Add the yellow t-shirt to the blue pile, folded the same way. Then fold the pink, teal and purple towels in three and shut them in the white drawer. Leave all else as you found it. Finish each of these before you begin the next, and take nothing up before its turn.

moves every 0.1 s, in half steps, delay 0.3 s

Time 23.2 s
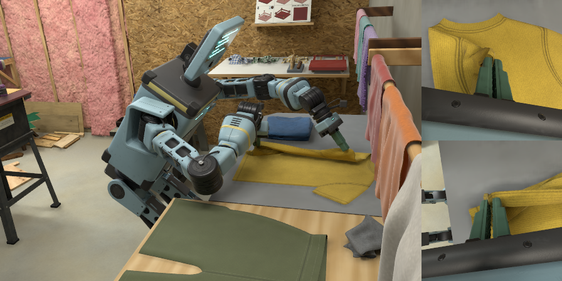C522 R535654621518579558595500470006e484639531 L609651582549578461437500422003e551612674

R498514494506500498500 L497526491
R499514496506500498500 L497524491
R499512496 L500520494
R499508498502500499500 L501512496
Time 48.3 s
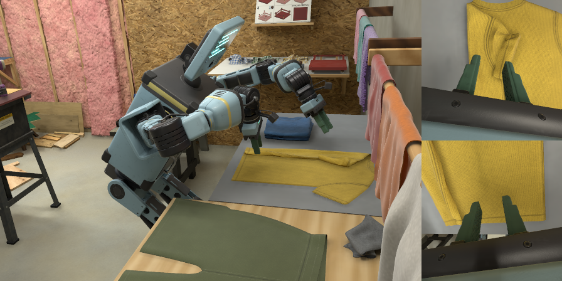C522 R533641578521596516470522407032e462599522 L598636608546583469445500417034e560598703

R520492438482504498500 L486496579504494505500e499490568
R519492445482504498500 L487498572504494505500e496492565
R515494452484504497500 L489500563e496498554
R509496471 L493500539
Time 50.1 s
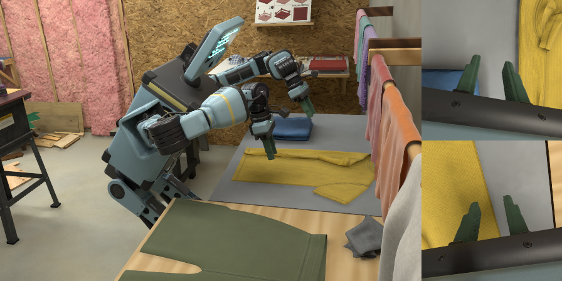C522 R541638555524597492466501406035e462600522 L593634638543587475451500413034e560596727

B500475500
B500470500
B500468500
B500467500
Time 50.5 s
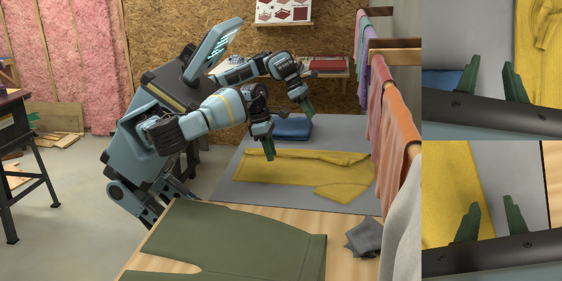C522 R539637550524597492466500406035e460600515 L591634633543587475451499413034e557596721

B500467500
B500469500
B500473500
B500478500
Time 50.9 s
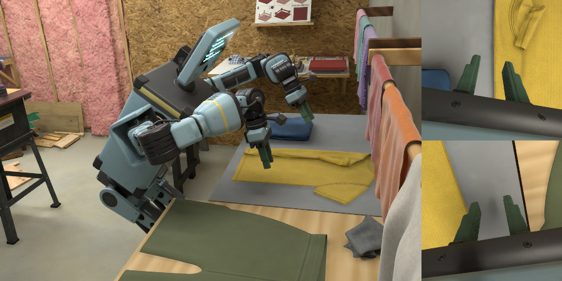C522 R534638537524597492466501406035e455600502 L586634619543587475451500413034e552596707

B500484501
B500491501
hold
hold
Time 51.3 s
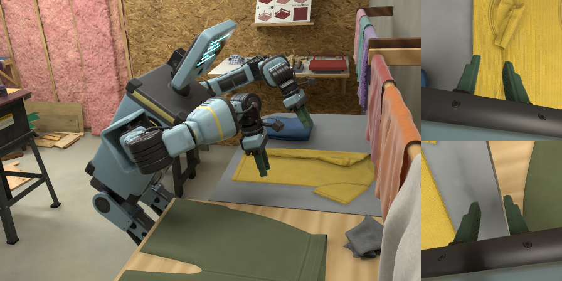C522 R530638526524597492466501406035e452600492 L582634608543587475451500413034e549596698

hold
hold
hold
R514500514499498498500 L491502505501498502500
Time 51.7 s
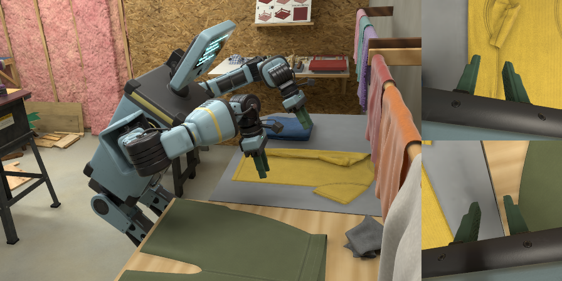C522 R530638525524597492466501406035e452600492 L582634608543587475451500413034e549596697

R527500529499496496495 L484506510502498506496
R535500539498496494500 L479506512502496506500
R538500542500496494497 L475508513505496507496
R543500544500496494500 L473508514505496507500
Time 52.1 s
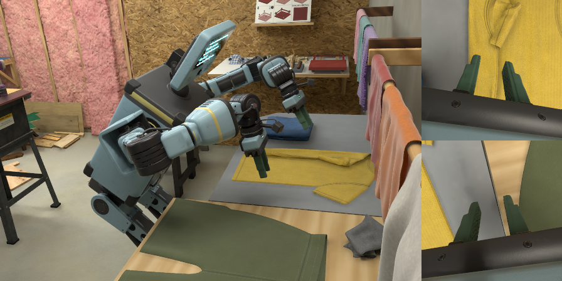C522 R532638527525596492467501405034e455599493 L581634608543587476452499412034e549596698

R546502547497494492496e545486526 L471510514503496509497
R550502552497494492500 L469512515503496509500
R553500555497494492496 L467514516505496509495
R556504557499494492500 L465514516506494511500
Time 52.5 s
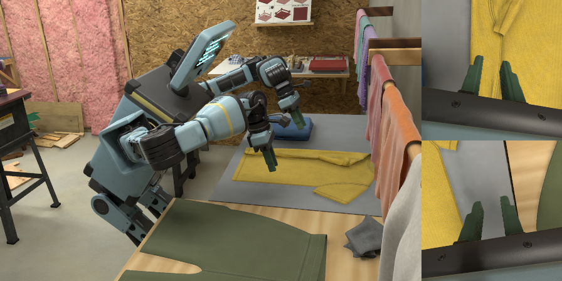C522 R542638538530595492471501404023e464597497 L574636611538590480455499411023e548596699

R559504558499494490495 L464516517504494511496e498498507
R559504560499492490500 L464516517504494511500e498498507
R562504561497492491496 L461518516506494511496e499500504
R562506561497492491500 L461520516507494513500e499500504
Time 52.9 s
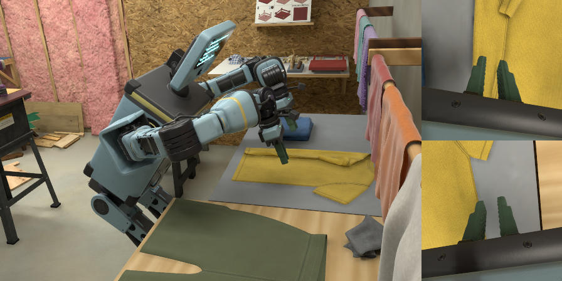C522 R552638548535593492475501403014e476596505 L568639615533593484458499409014e548596701

R564508560499492490500 L461518516507496513500
R563508558499492490500e546500552 L463518515504494511500
R563506558499492490491 L463520515504494511491
R563506558498492488500 L463520515505494513500
